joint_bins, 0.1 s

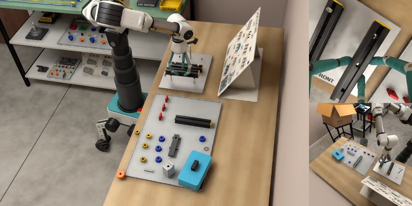R joints -47 141 34 112 -68 55 -47, 457 -175 91, 3 2 -100, 14 -99 -1, 34, tips 0 -25 200, 19 13 200, -19 13 199. Torso joints 356. Base. Camera 1020 -1484 1375, -34 60 -72, 91 40 -9

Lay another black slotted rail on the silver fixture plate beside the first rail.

127 128 127 128 127 127 128 28 128 128 128 128 128 128 128 128 128 128 128 128 128
